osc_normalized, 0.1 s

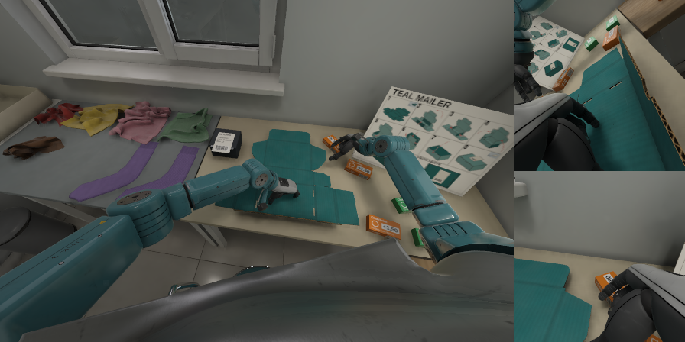R 514 -430 72, 24 50 -83, 82 -57 -11, 48, tips 15 4 125, 15 91 125, 6 44 75. L 375 -177 16, 0 -1 -100, -3 100 -1, 59, tips 15 5 124, 15 -94 125, 6 -44 73. Base. Head -13 56. Camera 121 -15 617, 55 -12 -82, -22 -98 0

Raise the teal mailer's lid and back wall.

[0.005, 0.004, -0.058, 0.089, -0.064, -0.042, -0.02, 0.000, 0.000, 0.000, 0.000, 0.000, 0.000, 0.000, 0.000, 0.000, 0.000, 0.000, 0.000, 0.000, 0.000, 0.000, 0.09, 0.000, 0.000, 0.000, 0.000, 0.000, 0.000, 0.000, 0.000, 0.000, 0.000, 0.000, 0.000, 0.000, 0.000]
